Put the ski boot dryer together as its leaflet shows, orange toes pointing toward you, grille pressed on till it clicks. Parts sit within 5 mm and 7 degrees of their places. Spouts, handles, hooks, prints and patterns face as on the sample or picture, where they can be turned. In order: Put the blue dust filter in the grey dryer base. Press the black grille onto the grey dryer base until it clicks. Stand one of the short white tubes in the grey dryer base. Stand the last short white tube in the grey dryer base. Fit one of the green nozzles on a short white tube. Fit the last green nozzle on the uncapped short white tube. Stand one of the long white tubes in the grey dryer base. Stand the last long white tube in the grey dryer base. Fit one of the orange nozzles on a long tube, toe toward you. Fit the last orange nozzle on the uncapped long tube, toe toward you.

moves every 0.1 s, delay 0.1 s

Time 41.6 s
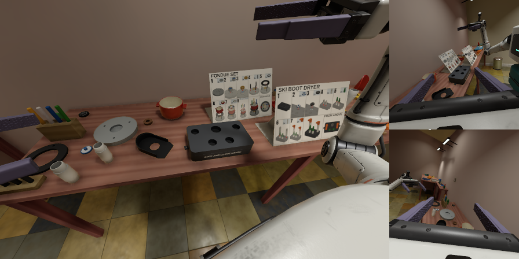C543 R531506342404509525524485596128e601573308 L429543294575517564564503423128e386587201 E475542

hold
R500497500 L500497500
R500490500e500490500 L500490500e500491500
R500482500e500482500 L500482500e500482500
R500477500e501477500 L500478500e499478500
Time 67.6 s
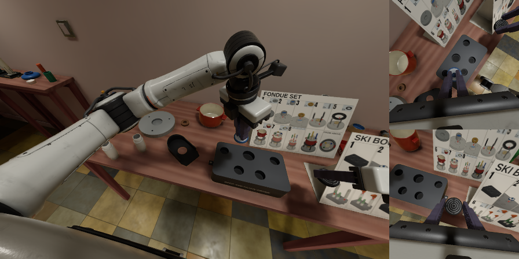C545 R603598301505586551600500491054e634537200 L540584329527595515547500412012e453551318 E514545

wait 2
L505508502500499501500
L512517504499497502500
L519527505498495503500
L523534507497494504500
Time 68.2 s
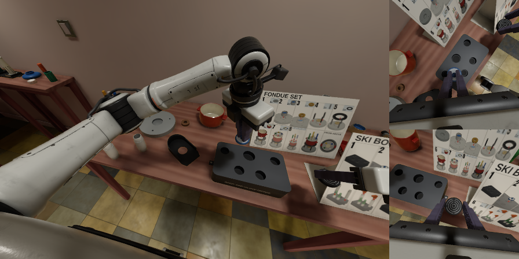C545 R603598301505586551600500491054e634537200 L543589330525596514549500413012e459553317 E514545

L524539507497493505500
L524539507497492506500
L523537507497492505500
L520535506497493504500
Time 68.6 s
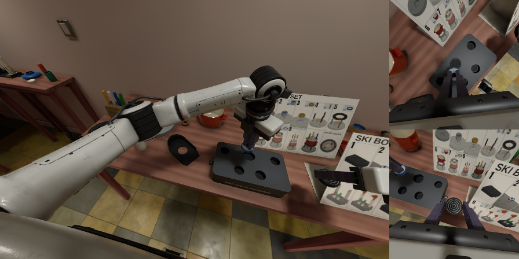C545 R603598301505586551600500491054e634537200 L554606333514598511559500419012e474555311 E514545

L513527504498496502500
L507518502499498501500
L503509501
hold
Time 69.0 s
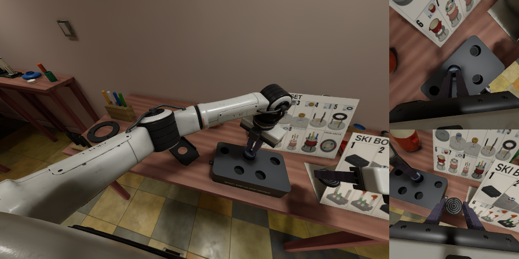C545 R603598301505586551600500491054e634537200 L559616334510599508563500423012e480556307 E514545

L501500500
hold
L500500500
hold
L500502501
L501504501
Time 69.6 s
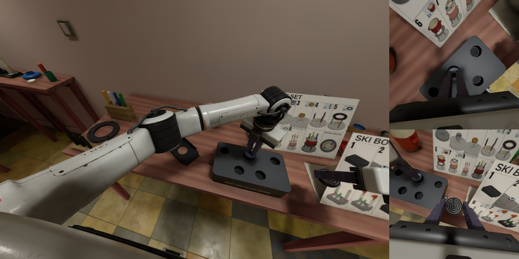C545 R603598301505586551600500491054e634537200 L559617335511599508563500423012e480556307 E514545

L501506502
L500506502
L500505501
L500505500
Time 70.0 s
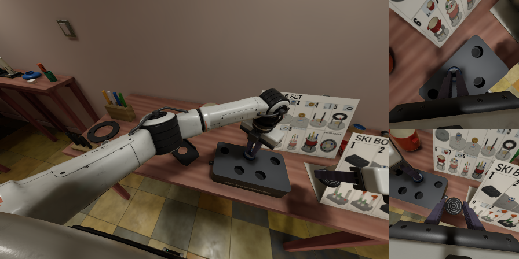C545 R603598301505586551600500491054e634537200 L559619335511599508563500422012e481557306 E514545

L500506500
L500506500
L500506500
L500506500
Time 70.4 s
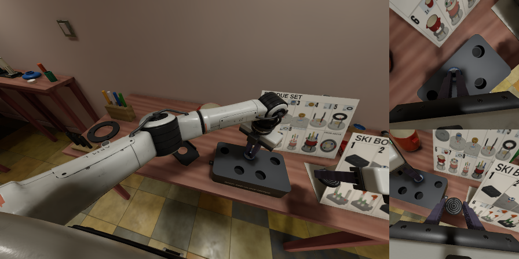C545 R603598301505586551600500491054e634537200 L559622335510599508563500422012e481558306 E514545

L500505500
L500505500
L500506500
L500506500
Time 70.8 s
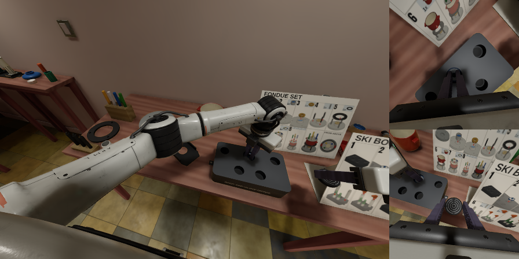C545 R603598301505586551600500491054e634537200 L559624335510599508563500423012e481559306 E514545

L500505500
L500504500
hold
hold
L500500500
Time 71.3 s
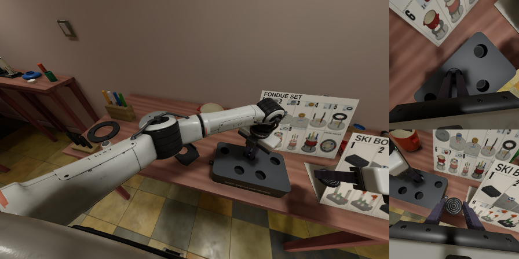C545 R603598301505586551600500491054e634537200 L559626335510599509563500422012e481560305 E514545

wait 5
L500500500500500500510
L500500500500500500505
hold
L500500500500500500497
